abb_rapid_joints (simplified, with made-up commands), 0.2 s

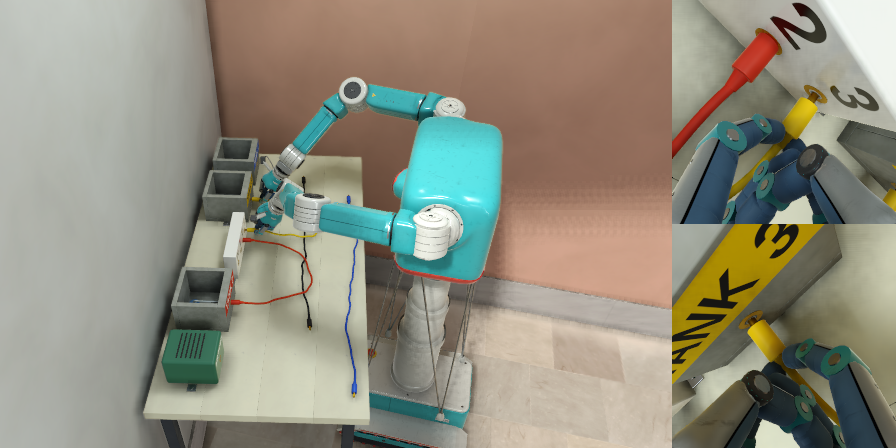R joints 89 32 -115 72 71 -32 -113, 630 -150 49, 51 11 -85, -83 -18 -52, 0, tips 0 24 80, 8 0 122, 0 -6 96, -8 0 122. L joints 88 12 -103 63 63 -54 -79, 594 6 51, 54 1 -84, 82 25 52, 0, tips 0 -23 79, 9 0 122, 0 6 96, -8 0 122. Torso joints 488. Base. Camera 59 1332 1373, 15 -72 -67, -97 -23 3
T_ROB_R: MoveAbsJ [89.2,32.2,-114.6,72.3,71.2,-31.8,-113.4], v10, fine, tool0;
T_ROB_R: g_MoveTo 0.0;
T_ROB_R: Set_thumb [0.0,23.6,79.6];
T_ROB_R: Set_index [8.0,0.0,122.1];
T_ROB_R: Set_middle [0.0,-5.7,96.1];
T_ROB_R: Set_ring [-8.0,0.0,122.1];
T_ROB_L: MoveAbsJ [87.8,11.6,-103.3,62.9,62.7,-53.8,-78.7], v10, fine, tool0;
T_ROB_L: g_MoveTo 0.0;
T_ROB_L: Set_thumb [0.0,-23.3,79.4];
T_ROB_L: Set_index [8.5,0.0,122.4];
T_ROB_L: Set_middle [0.0,6.3,95.6];
T_ROB_L: Set_ring [-8.5,0.0,122.3];
Set_torso [488.2];
Set_base [0.0,0.0,0.0];

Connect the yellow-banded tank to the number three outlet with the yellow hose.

T_ROB_R: MoveAbsJ [89.0,31.2,-114.1,69.6,73.6,-31.7,-116.4], v60, fine, tool0;
T_ROB_R: Set_thumb [0.0,23.7,85.3];
T_ROB_R: Set_index [-6.8,0.0,112.9];
T_ROB_R: Set_middle [0.0,-13.8,83.5];
T_ROB_R: Set_ring [6.2,0.0,113.8];
T_ROB_L: MoveAbsJ [87.4,11.4,-103.1,60.6,63.3,-53.1,-80.7], v50, fine, tool0;
T_ROB_L: Set_thumb [0.0,-23.2,85.0];
T_ROB_L: Set_index [-8.2,0.0,112.3];
T_ROB_L: Set_middle [0.0,13.8,82.9];
T_ROB_L: Set_ring [8.5,0.0,111.5];
Set_base [0.2,0.0,0.0];
